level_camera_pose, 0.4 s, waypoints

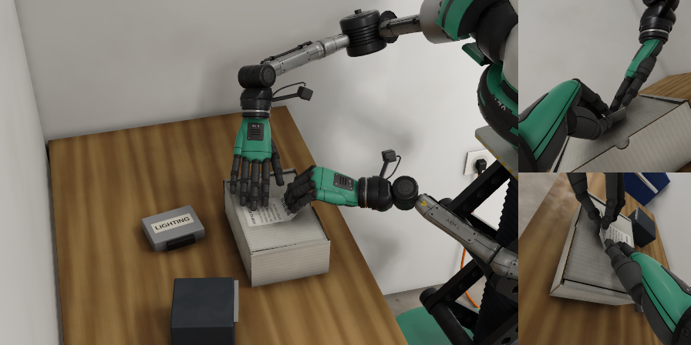R -6 1062 1342, 0 100 1, -6 1 -100, 31, tips 55 104 74, 27 144 97, 4 157 98, -18 145 97, -40 123 85. L 57 1021 1241, -72 66 21, 68 73 2, 0, tips 14 -41 123, 19 -52 125, 2 -50 125, -12 -47 120, -27 -49 110. Base. Camera 1133, -1 61 79, 100 1 0
R499765586500600501494501400031t500500500i500500500m500500500r500500500l500500500 L514755560428566521568573502000t500500500i500500500m500500500r500500500l500500500 B500500500

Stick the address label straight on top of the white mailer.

R500762586501600503494503400028m500493508r500499501 Lt503476489i500516493m503511494r500500499l499500500
